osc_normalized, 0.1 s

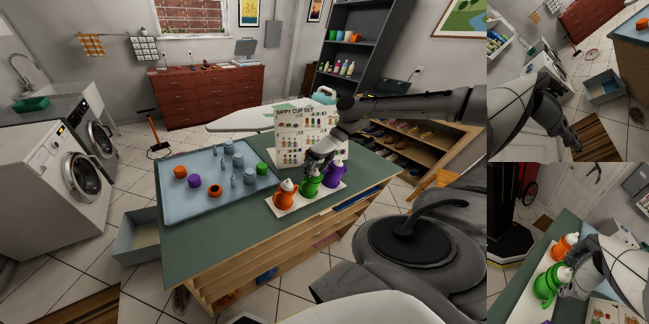R 415 -504 135, 0 1 -100, 12 99 1, 48, tips 13 17 134, 26 82 135, 7 80 134, -11 43 71. L 423 526 250, 0 0 -100, -100 0 0, 104, tips 9 10 133, 25 -112 135, 6 -113 135, -11 -113 131. Base. Head -27 40. Camera 125 -36 579, 68 -35 -64, -45 -89 0

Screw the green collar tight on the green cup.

[0.000, 0.000, 0.000, 0.000, 0.001, -0.293, 0.37, 0.000, 0.000, 0.000, 0.000, 0.000, 0.000, 0.000, 0.000, 0.000, 0.000, 0.000, 0.000, 0.000, 0.000, 0.000, 0.000, 0.000, 0.000, -1.00, 0.000, 0.000, 0.000, 0.000, 0.000, 0.000, 0.000, 0.000, 0.000, 0.000, 0.000, 0.000, 0.000, 0.000, 0.000, 0.000, 0.000]
